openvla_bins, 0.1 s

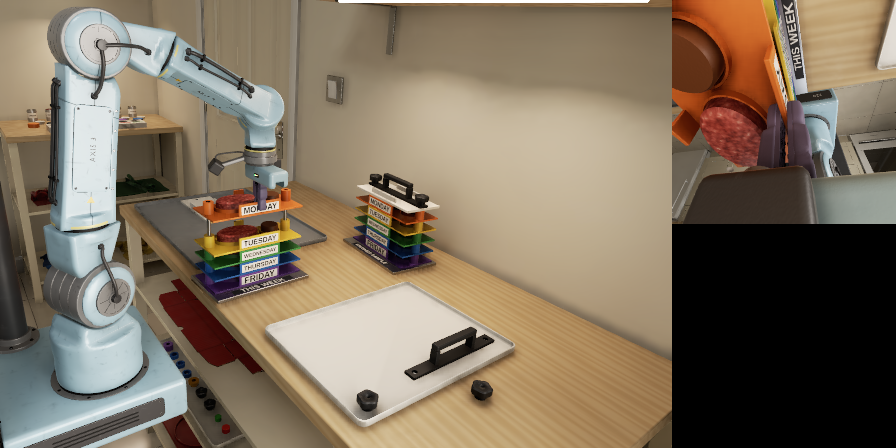R -161 -44 1067, -6 93 35, 62 31 -72, 3. Base. Camera 546, 6 -93 -36

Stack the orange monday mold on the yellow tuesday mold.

127 137 131 128 128 128 0 128 128 128
